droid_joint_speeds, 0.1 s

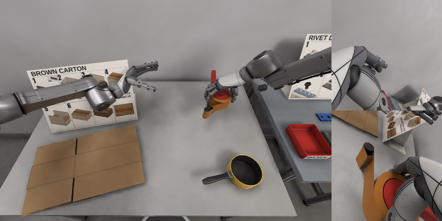R joints 92 57 -138 85 13 32 59, 639 -255 915, 1 0 -100, 16 99 0, 99, tips 10 -5 133, 26 108 134, 7 112 135, -11 112 131. L joints 51 53 -70 86 -133 -27 -73, 649 47 1051, -4 -100 2, -99 3 -15, 104, tips 9 10 133, 25 -112 135, 7 -113 135, -11 -113 131. Torso joints 792. Base. Head 0 52. Camera 133 -1 1483, 62 0 -79, 0 -100 0

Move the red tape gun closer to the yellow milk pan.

[-0.19, -0.03, 0.24, -0.39, -0.74, 0.76, -0.18, 0.20, 0.000, 0.000, 0.000, 0.000, 0.000, 0.000, 0.000, 0.000, 0.000, 0.000, 0.000, 0.000, -0.01, -0.02, -0.01, -0.02, -0.01, -0.02, 0.00, 0.00, 0.000, 0.000, 0.000, 0.000, 0.000, 0.000, 0.000, 0.000, 0.000, 0.000, 0.000, 0.000, 0.013, 0.000, 0.000, 0.00, 0.00, 0.00]
